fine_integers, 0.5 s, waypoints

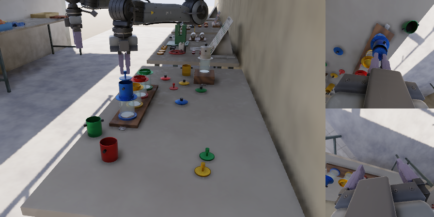R 463 6 241, 0 0 -100, 0 -100 0, 94. L 336 386 201, 1 0 -100, 98 -18 1, 11. Base. Camera 544 1311 469, -33 -85 -41, -93 36 0
46345,571,24116,-31415,0,-4,9400,33642,38556,20148,24074,20088,28,1089,0,0,0

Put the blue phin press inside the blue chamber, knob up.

46351,571,24147,-31415,-1,-2,9400,33661,38603,19479,24105,20059,30,743,8,0,0
